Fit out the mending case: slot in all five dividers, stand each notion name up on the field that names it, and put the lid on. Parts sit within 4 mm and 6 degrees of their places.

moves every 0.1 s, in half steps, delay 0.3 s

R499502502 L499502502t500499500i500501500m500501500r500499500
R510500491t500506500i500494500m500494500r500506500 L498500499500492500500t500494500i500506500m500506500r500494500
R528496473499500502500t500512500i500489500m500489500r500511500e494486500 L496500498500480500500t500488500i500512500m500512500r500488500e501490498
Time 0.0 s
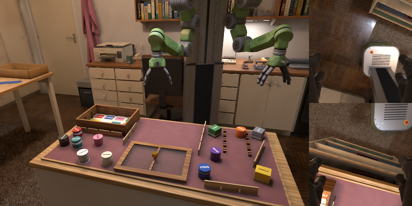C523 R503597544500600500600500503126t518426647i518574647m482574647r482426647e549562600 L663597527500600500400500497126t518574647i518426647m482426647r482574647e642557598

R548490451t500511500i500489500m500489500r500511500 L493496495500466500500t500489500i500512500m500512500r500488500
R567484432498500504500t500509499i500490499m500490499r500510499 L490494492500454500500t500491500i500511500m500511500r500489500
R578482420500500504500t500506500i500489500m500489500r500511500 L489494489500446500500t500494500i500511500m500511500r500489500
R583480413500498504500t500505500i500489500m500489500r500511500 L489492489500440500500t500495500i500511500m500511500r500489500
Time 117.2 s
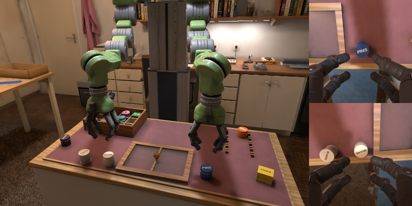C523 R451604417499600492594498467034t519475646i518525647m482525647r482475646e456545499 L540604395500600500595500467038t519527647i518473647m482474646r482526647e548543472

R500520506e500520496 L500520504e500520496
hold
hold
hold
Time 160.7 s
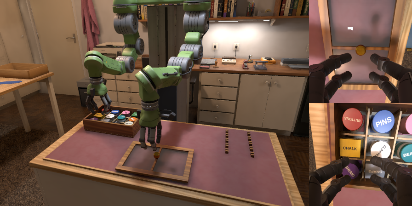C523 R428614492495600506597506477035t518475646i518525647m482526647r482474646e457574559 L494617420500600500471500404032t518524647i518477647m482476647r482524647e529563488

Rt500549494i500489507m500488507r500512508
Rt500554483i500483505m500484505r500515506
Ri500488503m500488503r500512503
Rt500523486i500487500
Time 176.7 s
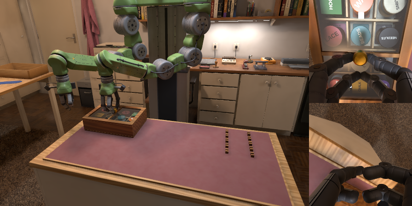C523 R386614502500600500472500596000t500500647i518511608m482511608r482489608e442565554 L442615495501600501467502406021t518518646i518481647m482494647r482507647e511573523

Lt500507501i500494500m500485500r500514500
Lt500502500i500498500
L504498502t500501500i500499500m500492500r500507500
L507480499t500503500i500498500m500492500r500507500
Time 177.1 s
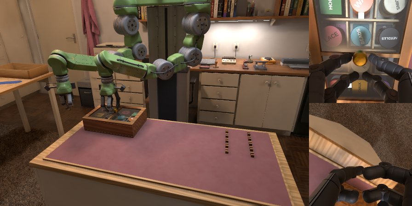C523 R386614502500600500472500596000t500500647i518511608m482511608r482489608e442565554 L442615495501600501467502406031t518523646i518476646m482488647r482513646e511573523

L517464496t500502500i500499500
L547466485
L581478477
L603490471
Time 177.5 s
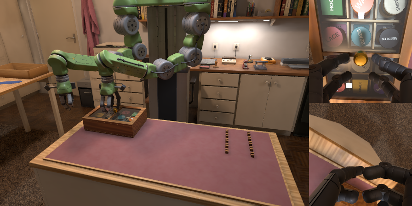C523 R386614502500600500472500596000t500500647i518511608m482511608r482489608e442565554 L443614495501600502467502406039t518527646i518472646m482476647r482525646e511573523

L611498466
L612502464498500499500
L612504464
L611504466
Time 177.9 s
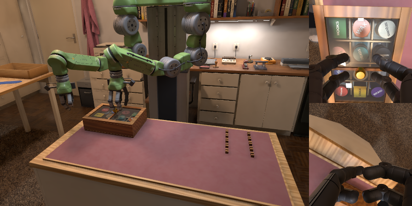C523 R386614502500600500472500596000t500500647i518511608m482511608r482489608e442565554 L457608490500600501467501406040t518528646i518472646m482472647r482528646e522571524

L611504466
L604504467
L594504471
L574504478
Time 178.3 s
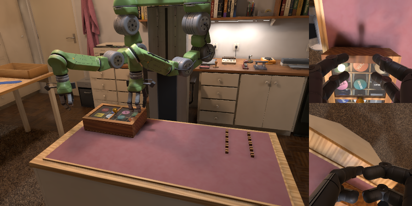C523 R386614502500600500472500596000t500500647i518511608m482511608r482489608e441565554 L481608482499600501467500405040t518528646i518472646m482472647r482528646e538572528

L551504486
L526504494
L510502497
hold
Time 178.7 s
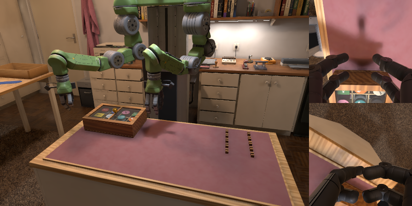C523 R386614502500600500472500596000t500500647i518511608m482511608r482489608e441565554 L498608477499600501467500405040t518528646i518472646m482472647r482528646e547571532

hold
Ri500500501m500500501r500500501
Rt503489504i500503511m500504511r500497511
Rt508468508i500520531m500520531r500480531
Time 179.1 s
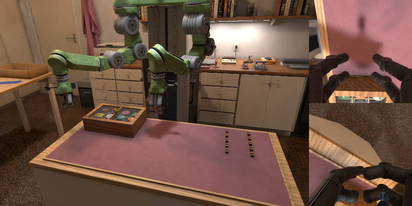C523 R386614502500600500472500596000t500500647i518511608m482511608r482489608e441565554 L503608475500600501467501406040t518528646i518472646m482472647r482528646e548571532

Rt513445504i500546537m500546537r500454537
Rt514442496i500555525m500555525r500445525
Rt509463495i500539509m500540509r500461509
Rt505481495m500518500
